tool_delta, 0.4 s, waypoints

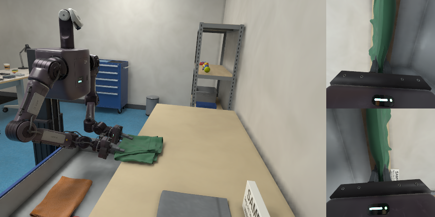R -187 603 1099, 98 20 -4, 20 -98 -4, 10. L -163 603 1263, 95 21 -22, -21 98 3, 10. Base. Camera 1417, 2 29 96, 100 -6 0

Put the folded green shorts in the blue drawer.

R501511497505500500495 L500489497495500500496 B500500500
